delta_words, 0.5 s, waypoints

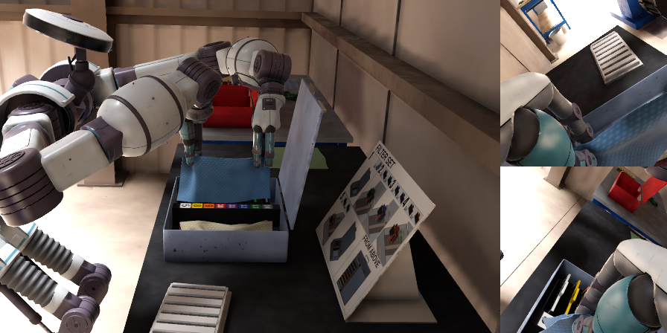R -138 471 1371, -1 100 -1, -4 1 100, 0, tips 22 53 151, 25 71 155, 6 63 152. L 44 473 1375, -1 100 0, -2 0 100, 0, tips 24 -51 152, 33 -68 154, 6 -69 152. Base. Camera 1535, 1 34 94, 100 -3 0

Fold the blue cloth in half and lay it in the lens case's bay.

R right 6 down 27 near 5t503527488i503476490m501496498 L right 5 down 28 near 5 tipaway 0t502472487i496520491m500505498
